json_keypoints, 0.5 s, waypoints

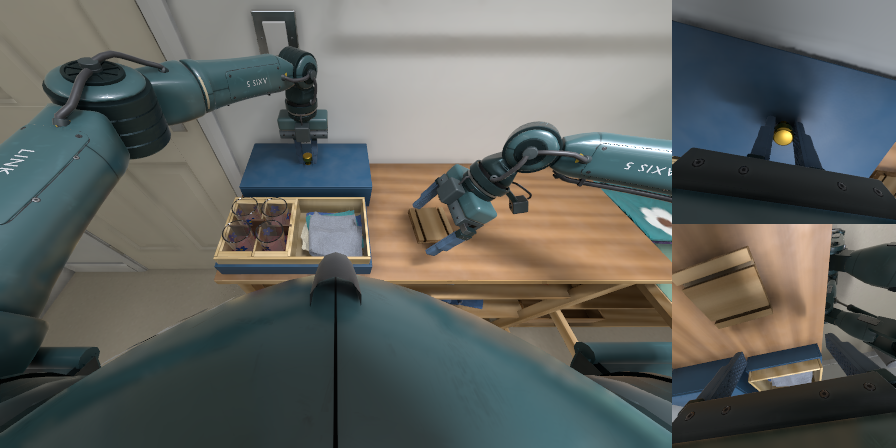R 377 -190 89, -1 42 -91, -100 -1 1, 110. L 598 75 90, 0 0 -100, 0 -100 0, 25. Base. Head 0 54. Camera 103 0 472, 59 0 -81, 0 -100 0
{"right": {"points": [378.0, -240.5, 198.0, 441.8, -189.0, 89.0, 311.9, -190.4, 89.6]}, "left": {"points": [598.0, 74.0, 209.9, 598.3, 52.1, 89.8, 598.2, 97.1, 90.0]}, "base": [0.0, 0.0, 0.000], "head": [-0.001, 0.942]}

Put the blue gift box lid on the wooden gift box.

{"right": {"points": [377.7, -240.5, 198.2, 441.5, -189.0, 89.2, 311.7, -190.4, 89.8]}, "left": {"points": [585.4, 74.8, 321.3, 585.9, 65.2, 201.3, 585.9, 85.3, 201.4]}, "base": [0.0, -0.1, 0.000]}
